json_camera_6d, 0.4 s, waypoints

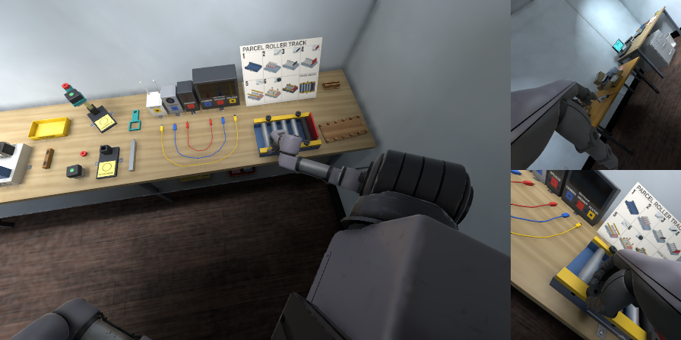R 95 -115 960, 0 38 92, -25 -89 37, 20, tips 15 29 124, 22 64 125, 5 65 125, -12 43 56, -28 39 52. L -487 558 451, 4 75 66, 36 -62 69, 96, tips 15 12 123, 26 -105 124, 5 -106 125, -16 -106 122, -40 -102 103. Base. Head -60 68. Camera 924, 0 -37 -93
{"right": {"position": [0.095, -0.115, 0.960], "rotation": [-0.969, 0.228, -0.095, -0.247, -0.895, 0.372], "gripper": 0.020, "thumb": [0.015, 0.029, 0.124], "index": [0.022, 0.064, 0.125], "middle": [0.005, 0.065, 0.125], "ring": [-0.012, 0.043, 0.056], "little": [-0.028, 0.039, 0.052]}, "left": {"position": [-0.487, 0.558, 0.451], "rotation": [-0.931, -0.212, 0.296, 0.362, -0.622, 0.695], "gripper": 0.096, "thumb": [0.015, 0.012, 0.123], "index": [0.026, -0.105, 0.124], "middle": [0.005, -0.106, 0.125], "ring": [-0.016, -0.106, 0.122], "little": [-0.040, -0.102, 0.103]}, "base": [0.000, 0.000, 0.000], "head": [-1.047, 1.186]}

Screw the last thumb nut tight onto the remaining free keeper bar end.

{"right": {"position": [0.097, -0.118, 0.960], "rotation": [-0.784, -0.575, 0.236, 0.621, -0.728, 0.290], "gripper": 0.005, "thumb": [0.017, 0.055, 0.114], "index": [0.021, 0.053, 0.121], "middle": [0.005, 0.050, 0.118], "ring": [-0.012, 0.043, 0.056], "little": [-0.027, 0.040, 0.051]}, "left": {"position": [-0.486, 0.557, 0.452], "rotation": [-0.931, -0.211, 0.297, 0.362, -0.622, 0.694], "gripper": 0.096, "thumb": [0.015, 0.012, 0.123], "index": [0.026, -0.105, 0.124], "middle": [0.005, -0.106, 0.125], "ring": [-0.016, -0.106, 0.122], "little": [-0.040, -0.102, 0.103]}, "base": [0.000, 0.000, 0.000], "head": [-1.046, 1.186]}
